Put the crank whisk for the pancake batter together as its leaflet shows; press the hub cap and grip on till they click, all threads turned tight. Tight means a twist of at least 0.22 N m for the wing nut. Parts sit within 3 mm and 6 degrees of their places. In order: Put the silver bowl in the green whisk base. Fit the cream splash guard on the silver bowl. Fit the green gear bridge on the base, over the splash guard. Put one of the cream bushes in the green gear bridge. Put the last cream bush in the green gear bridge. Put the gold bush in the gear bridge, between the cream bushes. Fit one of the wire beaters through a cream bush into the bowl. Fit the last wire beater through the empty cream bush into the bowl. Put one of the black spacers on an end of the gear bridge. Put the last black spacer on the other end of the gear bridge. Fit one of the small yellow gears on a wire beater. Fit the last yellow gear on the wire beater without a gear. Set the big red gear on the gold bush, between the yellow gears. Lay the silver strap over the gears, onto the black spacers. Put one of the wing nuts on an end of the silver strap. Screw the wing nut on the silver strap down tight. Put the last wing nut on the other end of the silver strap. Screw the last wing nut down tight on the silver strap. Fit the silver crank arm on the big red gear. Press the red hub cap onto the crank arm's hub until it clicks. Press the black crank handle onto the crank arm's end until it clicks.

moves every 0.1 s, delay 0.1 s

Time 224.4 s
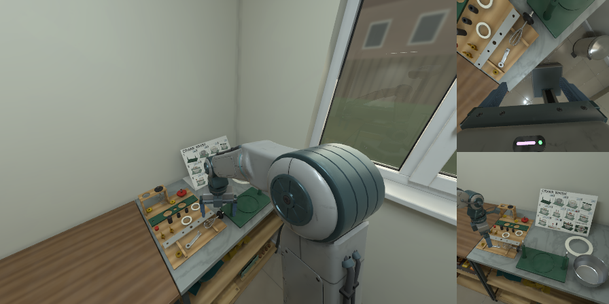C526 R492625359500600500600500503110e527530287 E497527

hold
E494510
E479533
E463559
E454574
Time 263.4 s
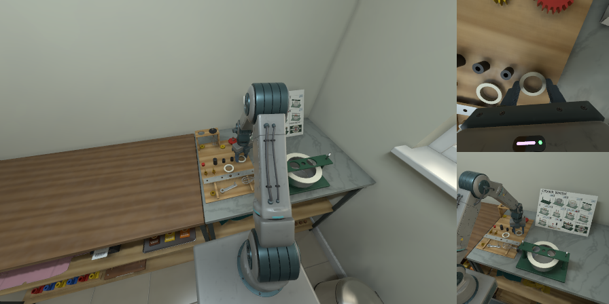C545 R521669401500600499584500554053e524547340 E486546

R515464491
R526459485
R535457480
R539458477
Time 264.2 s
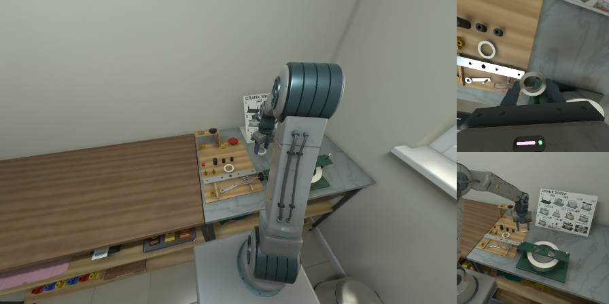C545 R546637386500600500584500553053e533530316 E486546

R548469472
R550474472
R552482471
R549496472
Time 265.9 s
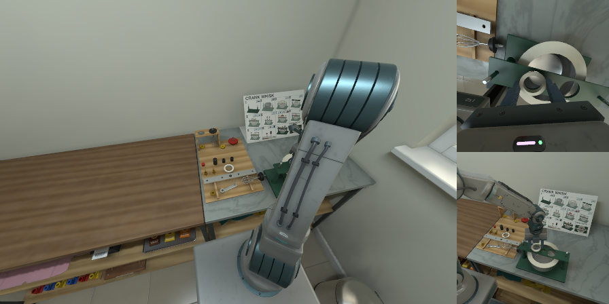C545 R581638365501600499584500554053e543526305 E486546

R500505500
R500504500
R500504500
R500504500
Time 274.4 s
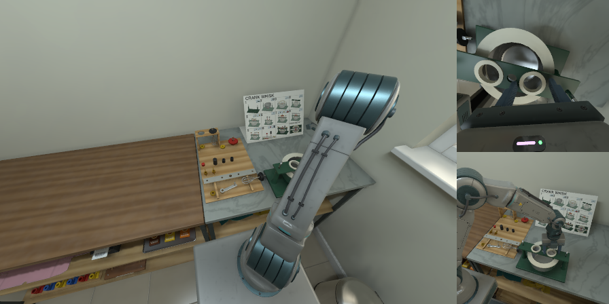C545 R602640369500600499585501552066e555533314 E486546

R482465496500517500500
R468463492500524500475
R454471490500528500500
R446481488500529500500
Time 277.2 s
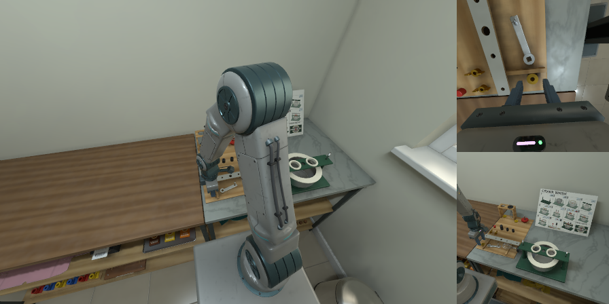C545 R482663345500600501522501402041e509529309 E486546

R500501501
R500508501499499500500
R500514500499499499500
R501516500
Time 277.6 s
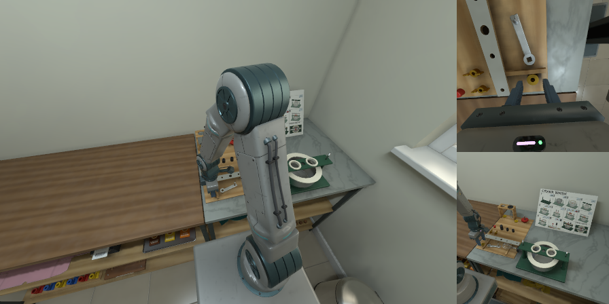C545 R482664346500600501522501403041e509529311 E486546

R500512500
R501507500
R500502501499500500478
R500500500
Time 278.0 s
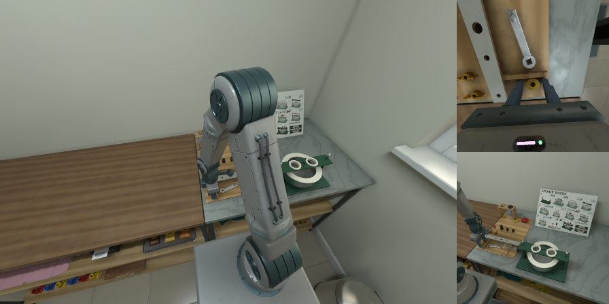C545 R482670346501600500523500403040e506532315 E486546

R500500500500500500500
hold
R500498500
R500488500500500500490
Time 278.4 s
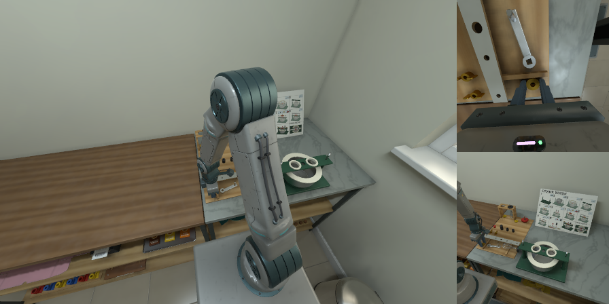C545 R482670346501600499523499403027e506532315 E486546

R502476500
R510464502
R521457505
R534455508
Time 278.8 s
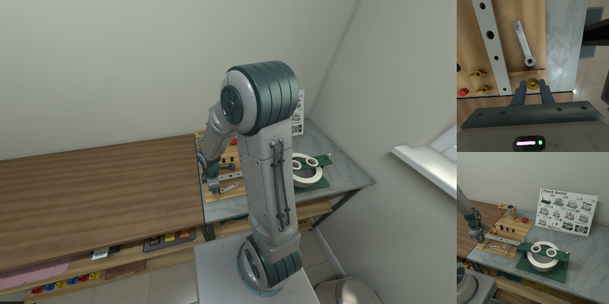C545 R485659346500600500523500403027e511528308 E486546

R544458509
R550463510
R553466512
R555469512500501499500
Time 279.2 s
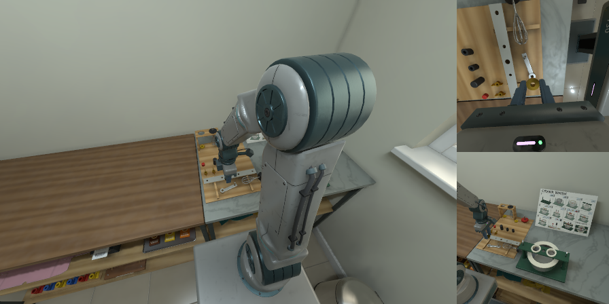C545 R503642350500600499523500403027e522522292 E486546

R556472512
R558475513
R559477514
R560479514
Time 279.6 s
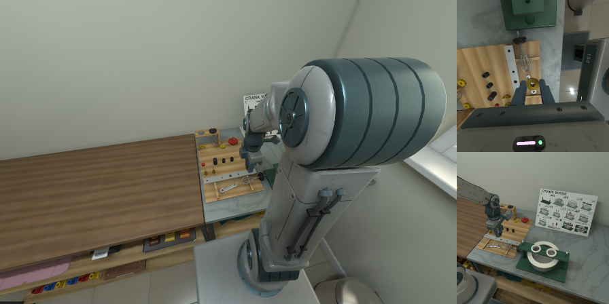C545 R527630355500600500522500402027e527520283 E486546

R560481513
R560484513
R561487514500501500500
R562491514
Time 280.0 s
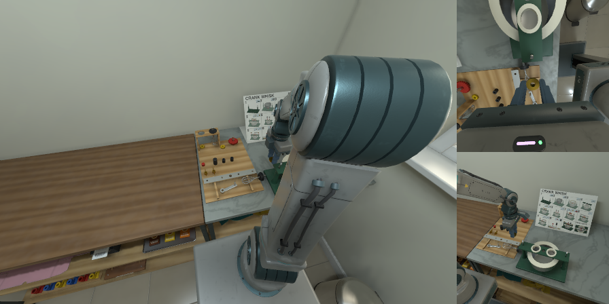C545 R548623359500600500522500403027e530520285 E486546

R563495514
R562502514
R560511513e523511533
R551524511
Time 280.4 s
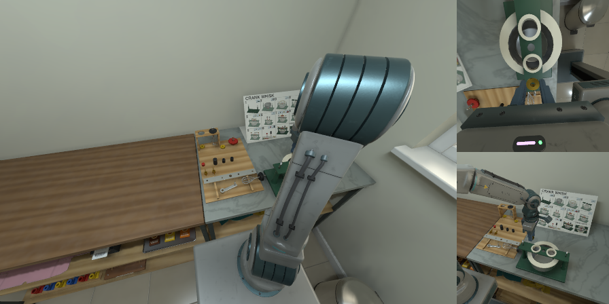C545 R577621365499600499521499402027e536523296 E486546

R540535508
R522535505
R508527502
R500515500
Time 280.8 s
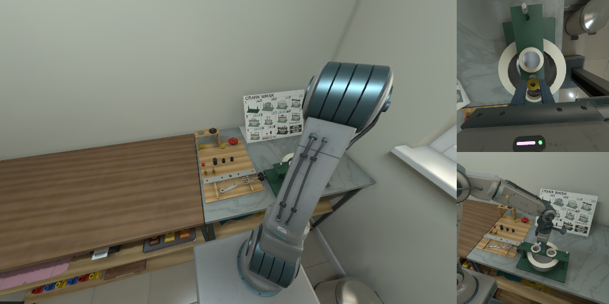C545 R591634367499600499521499402027e545528308 E486546

hold
hold
hold
R499501500
R499503500
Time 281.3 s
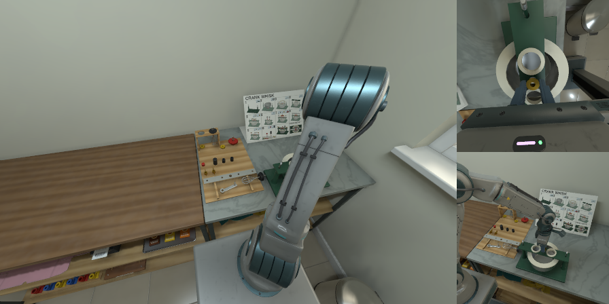C545 R591637367500600500521500402027e546529310 E486546

R499504500499500500500
R499505500
R500505500
R500505499
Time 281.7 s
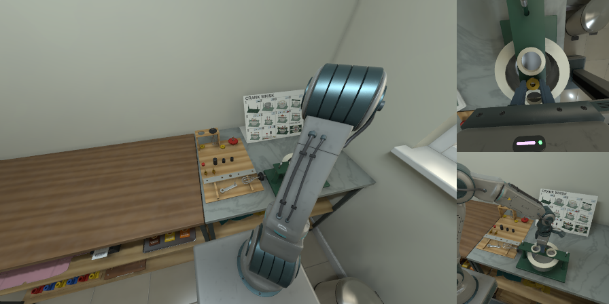C545 R591638367500600499521499402027e546529311 E486546

R500504500
R500504500
R500503500
hold
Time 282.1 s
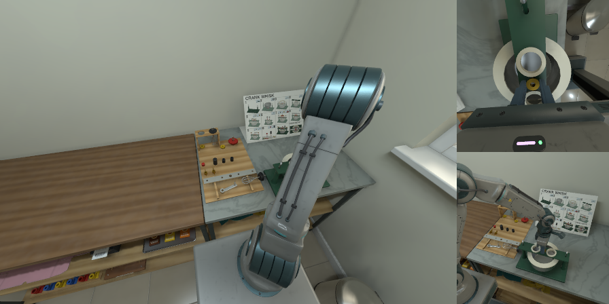C545 R591640367500600499521499402027e546530312 E486546

hold
R500501500500500500511
R500498500
R499488500
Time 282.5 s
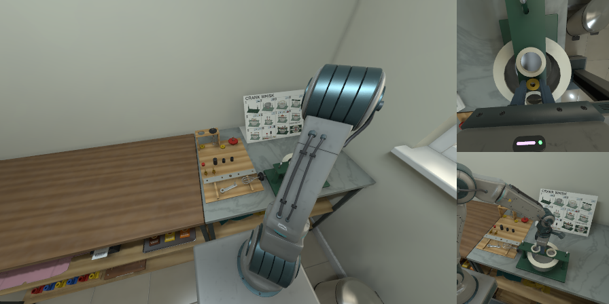C545 R591640367500600499521499402037e546530312 E486546

R497475500500499499500
R486464499501498497500
R474459498501498496482
R460465497501498496500
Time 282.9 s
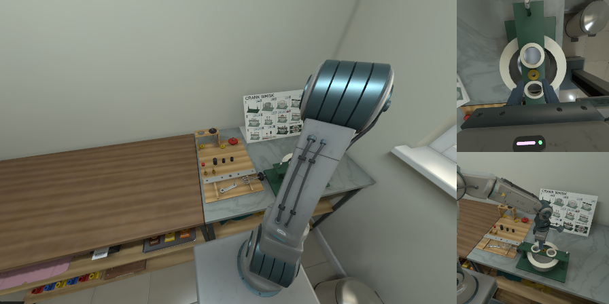C545 R587629367503600500523500403038e542527307 E486546

R452475497501497496500
R446488496501497496500
R445498497501497496500
R446511497501497497500
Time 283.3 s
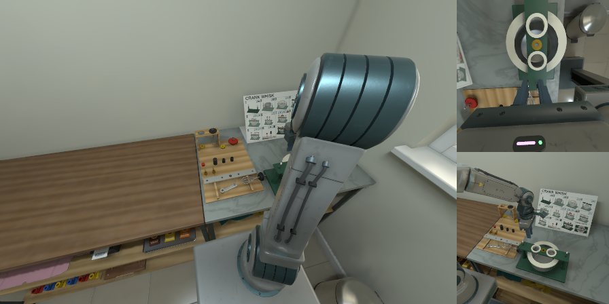C545 R567620366509600502527500404020e534522293 E486546

R449521497501497497500
R454531497501497496500
R460539498501497496500
R469548499501497497500
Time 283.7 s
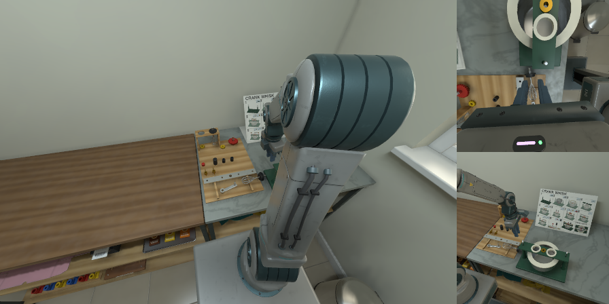C545 R547630365515599504531499405020e529521291 E486546

R478552500501498498500
R487552500
R493548500
R498538500
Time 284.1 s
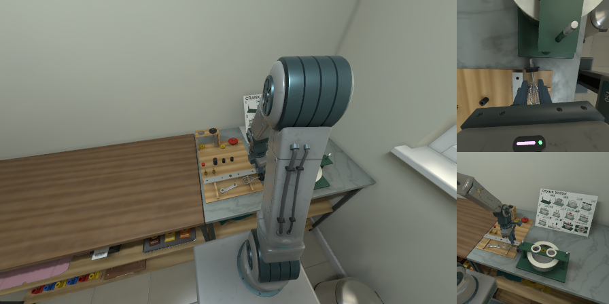C545 R539651365517598505533499406020e526525304 E486546

R501526500
R501512500
R501504500
hold
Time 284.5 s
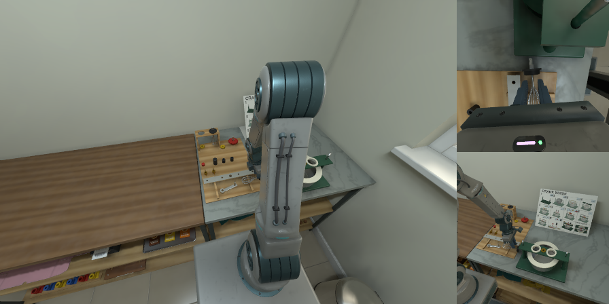C545 R539661365517598505533499406020e525529314 E486546

hold
R501508501500500501500
R502516502499500502500
R502519502
R502515502e504507514
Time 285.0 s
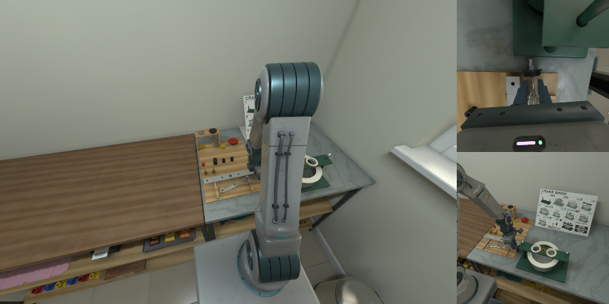C545 R539663366516599505533500406020e525531318 E486546

R501508500
hold
R500500500
R500500500500499500480
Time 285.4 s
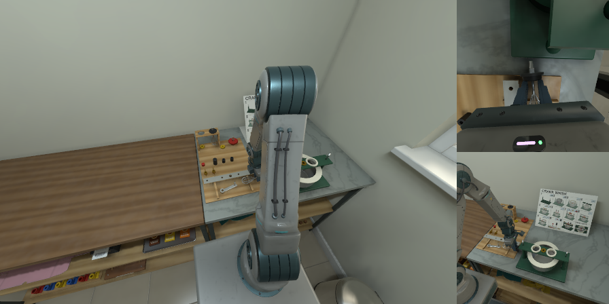C545 R540668366515599505533499406020e526533321 E486546

hold
R500500500500500500500
hold
R500498500
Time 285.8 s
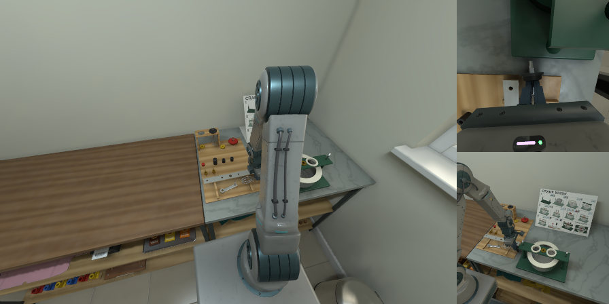C545 R540668366515599505534499406005e526533321 E486546

R500489500
R501479502
R507473513501500498500
R515473528502500496500
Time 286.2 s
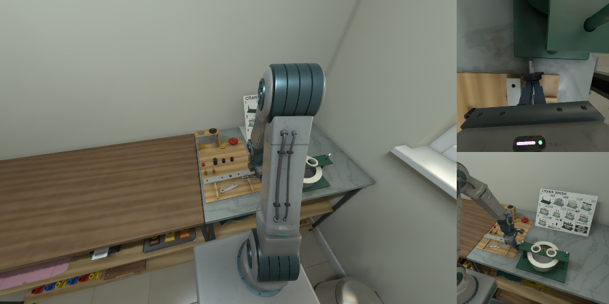C545 R540662367516599505533499406005e527531318 E486546

R521480542502500494500
R526487550502500493500
R527496554502500493500
R527503554503500493500
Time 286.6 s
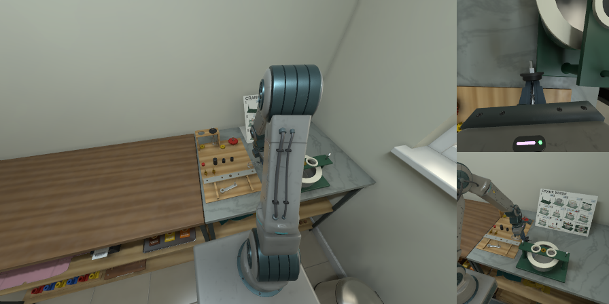C545 R550655384524597507533499406005e528532320 E486546

R526514549503499493500
R521522542503499494500
R514526527503499495500
R506525513502500497500
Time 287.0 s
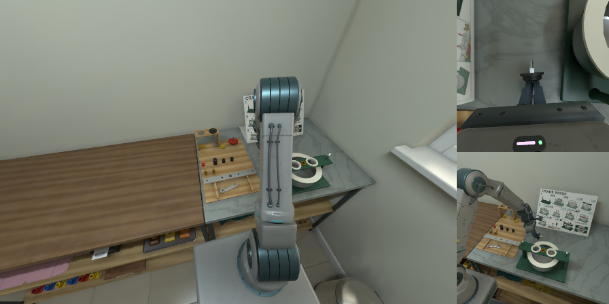C545 R560661403532594510534499406005e528542335 E486546

R502520503501500498500
R500515500
R500509499
hold
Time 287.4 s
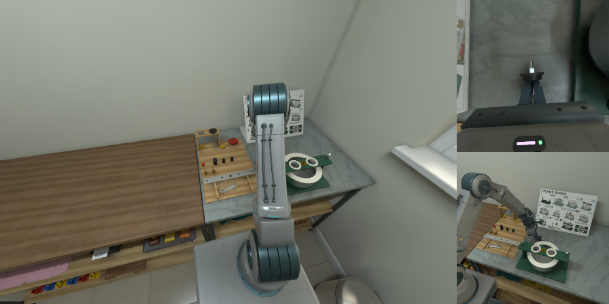C545 R561669405535593511534499406005e525548341 E486546

hold
R500500500
R500500500500500500513
hold
hold
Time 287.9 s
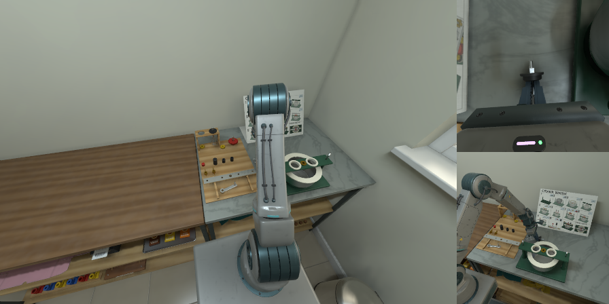C545 R561669405534593511534499406013e525549342 E486546

hold
R499498500
R496490499e503493493
R494481497499500502500
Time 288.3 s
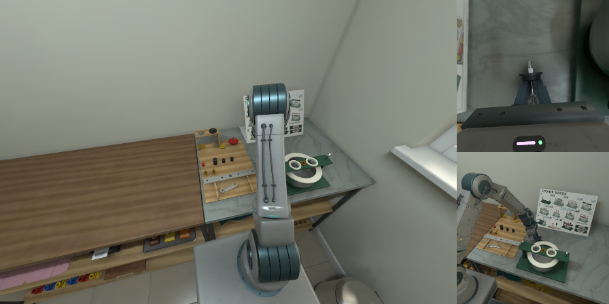C545 R561669405534593512534499406018e525548341 E486546

R494476497496500510500
R497475499493500520506
R508479503490500527500
R517484506489500530500
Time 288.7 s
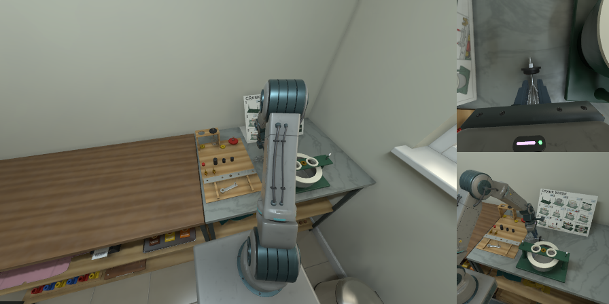C545 R558662404526596508534499406018e536544336 E486546

R522491509488500532500
R524496510489500533500
R526501509489500533500
R525505509489500532500
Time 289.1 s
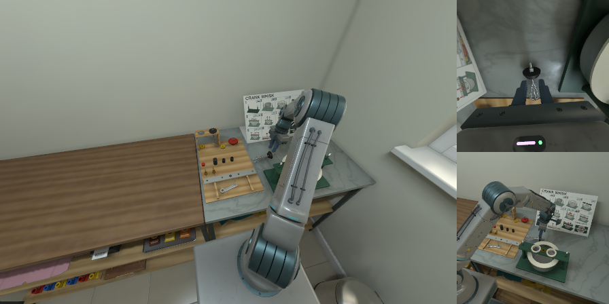C545 R566656407478597491534499406024e560554339 E486546

R521510508489500531500
R516514506490500528500
R505515501493500520500
R495513497496500511500
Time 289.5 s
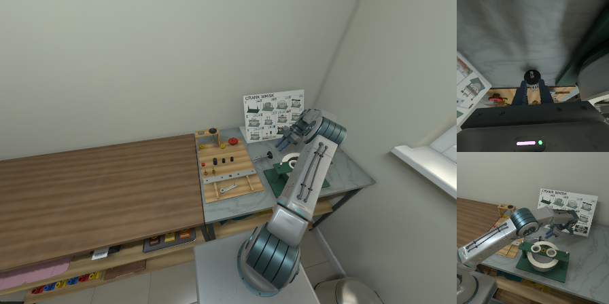C545 R575659410440577478534500406024e578582347 E486546

R493507497498500505500
hold
hold
hold
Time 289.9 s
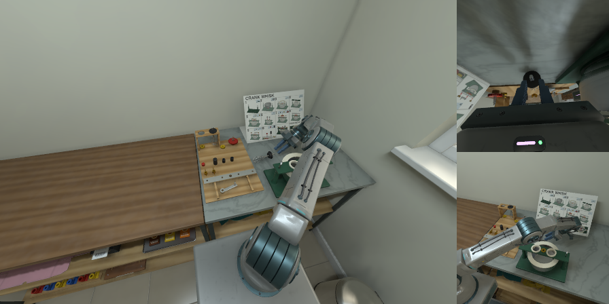C545 R573662409433570475534500406024e580590349 E486546

R496505500498499504500
R493509500497499508500
R491512499497499508500
R489510497498500505500
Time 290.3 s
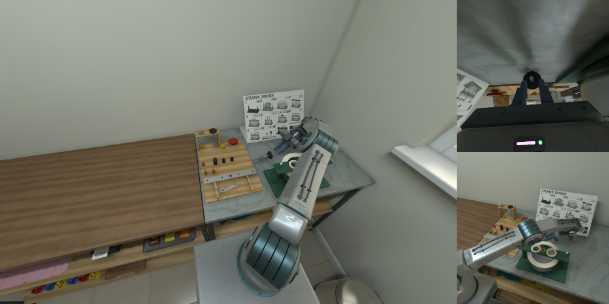C545 R573664410430567474535500406024e581595350 E486546

R488510496499500503500
R490509496
R494505497
R498501499500500500476
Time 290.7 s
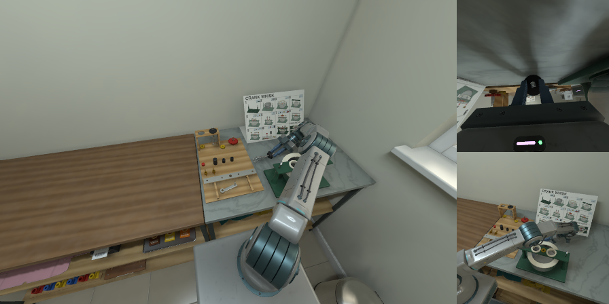C545 R568669408426561472535500406024e581597350 E486546

hold
hold
hold
R500498500
R500489500500500499500
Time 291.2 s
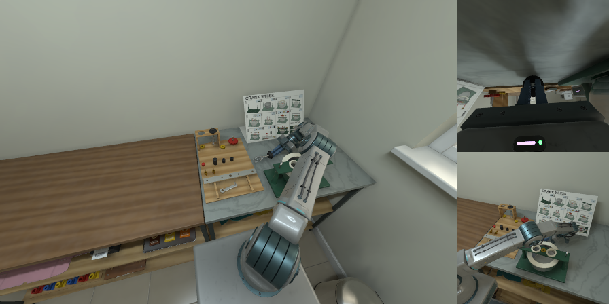C545 R567669408426561472535500406009e581597350 E486546

R501477499501500497500
R502464493503500489500
R505456486505501481500e489426476
R507450480506501475500e480415466
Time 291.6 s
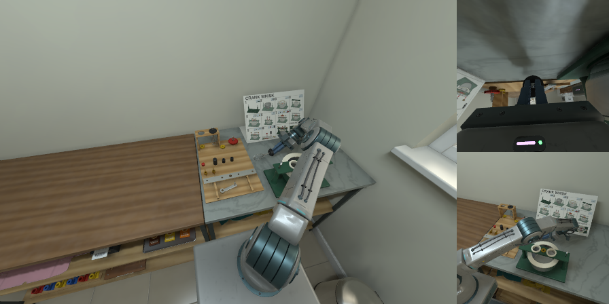C545 R567663408428564473535500406009e579586348 E486546

R509448476507502472500
R509446474508502471500
R509446472508502471500
R510446471507501471500
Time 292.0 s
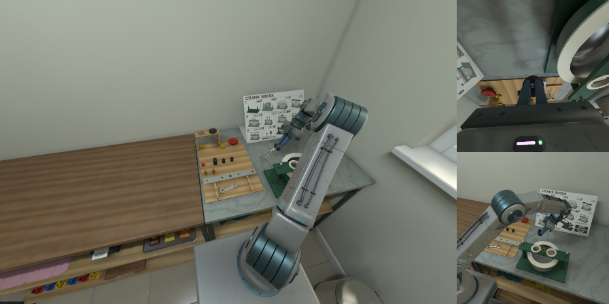C545 R571640398460590483531496405009e568551332 E486546

R511446471507502471500
R511445470508502471500
R511446468509502472500
R511447465509502472500
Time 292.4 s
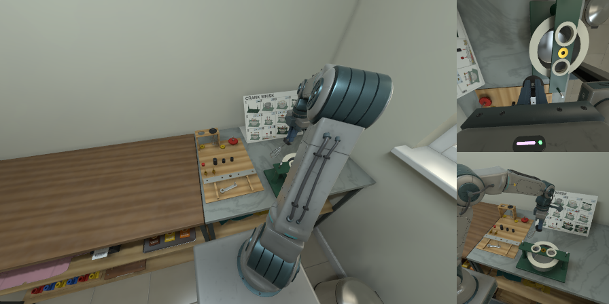C545 R575617386500600494526494404009e548530310 E486546

R512453463509502472500
R511475463509502472500
R510500467508502474500
R507516481506501482500
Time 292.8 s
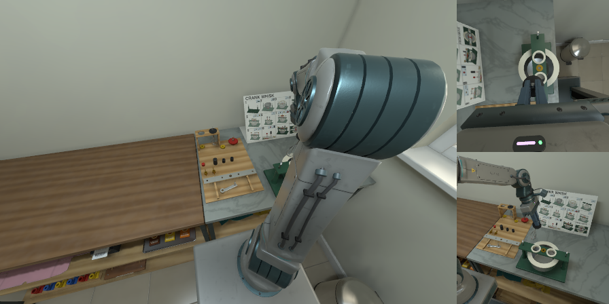C545 R580600371539592507522498403009e532521286 E486546

R503520494503501490500
R501514500501501496500
hold
hold
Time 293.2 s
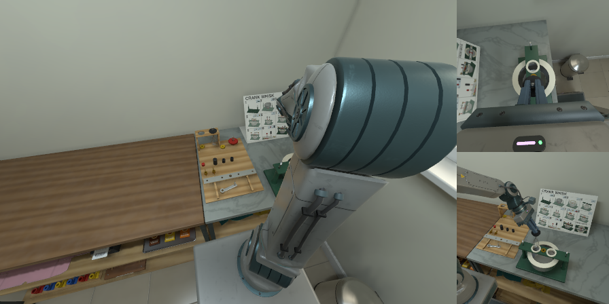C545 R582606365555583510520499402009e529520282 E486546

hold
R500505500
R500511500500500499500
R500517500
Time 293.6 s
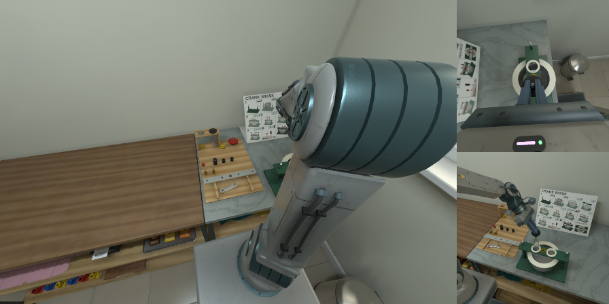C545 R581607365555583511520499402009e530520282 E486546

R500522500
R500528500
R500534500
R500536500
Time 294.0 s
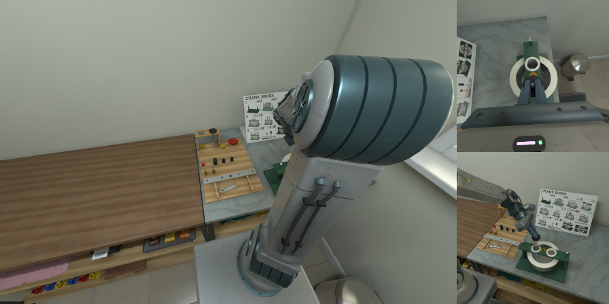C545 R582614365556582511520499402009e531521287 E486546

R500535500
R500529499
R500523500
R499513500
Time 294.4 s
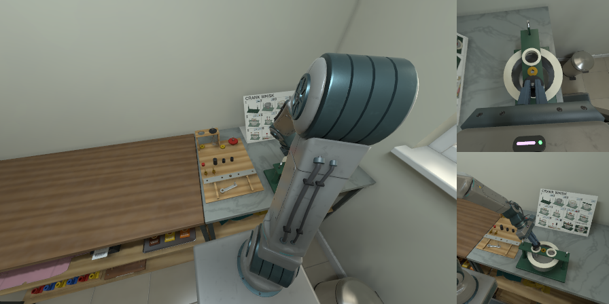C545 R582630365556582511520499402009e535522295 E486546

hold
hold
hold
R501500500
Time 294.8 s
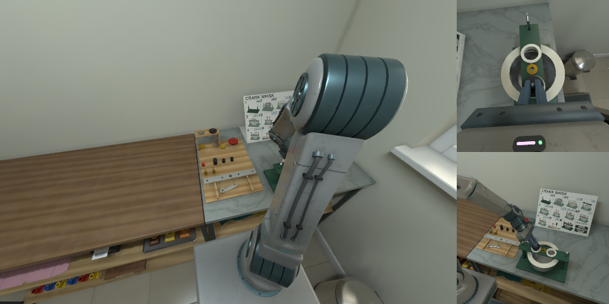C545 R581633365556582511520499402009e535523298 E486546

R501501499
R500502499500500501500
R500503500
R500504500e505501501
